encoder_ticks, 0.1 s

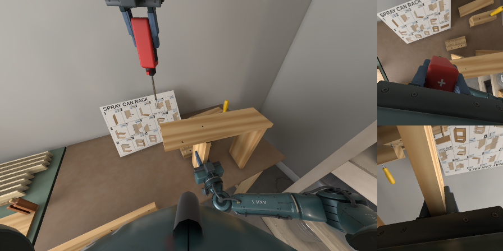R joints 36 35 -94 108 -61 -66 -71, 450 -50 162, 95 30 -1, -30 95 2, 18. L joints 136 21 -104 72 -62 96 -136, 505 110 581, 26 0 -97, -7 -100 -2, 42. Torso joints 482. Base. Head 0 42. Camera 112 0 637, 74 0 -67, 0 -100 0
2462,2449,975,3276,1349,1292,1236,18,3591,2286,860,2867,1339,3146,506,42,482,0,0,2048,2047,2527

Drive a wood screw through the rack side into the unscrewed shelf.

2464,2450,973,3273,1366,1299,1219,0,3595,2214,875,2841,1359,3143,555,32,482,0,0,2048,2048,2527
